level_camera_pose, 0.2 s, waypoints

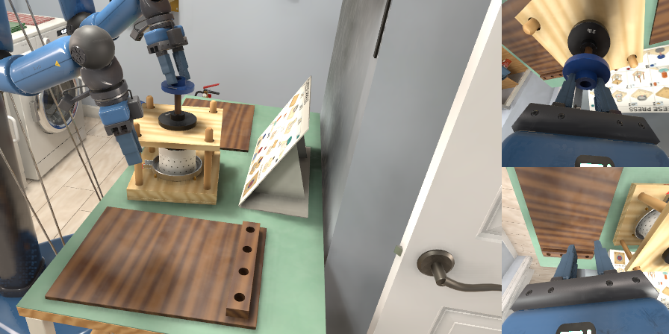R -206 422 722, 25 97 5, -22 0 98, 34. L -157 348 999, 34 91 -25, 58 0 81, 37. Base. Camera 664, 5 51 86, 100 -9 0
R449605430525597505478500598034 L461587500534591475558500581037 B500500500

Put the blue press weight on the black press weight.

R448605431 L460591500534591475558500581027
